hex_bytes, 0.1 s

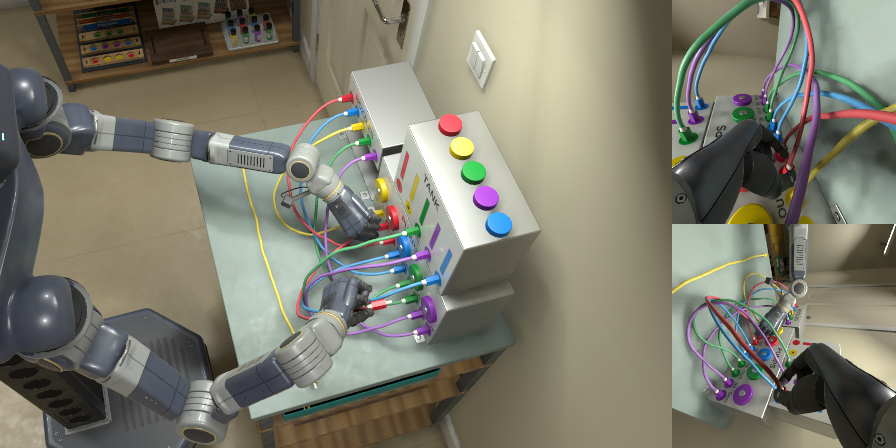R 121 1074 443, 72 67 18, -24 0 97, 0, tips 15 38 125, 16 58 126, 7 45 63, -10 43 57, -22 41 51. L 163 1284 728, 68 70 21, -29 0 96, 10, tips 15 -29 124, 15 -64 125, 7 -44 73, -10 -40 65, -21 -39 58. Base. Camera 2194, 5 87 50, 100 -6 0

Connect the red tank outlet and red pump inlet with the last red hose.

7F48338037F58017F8FEF8008008008008008008008008008008008008008008007FC8247657ED800801E6C800800800800800800800800800800800800800800800800800800
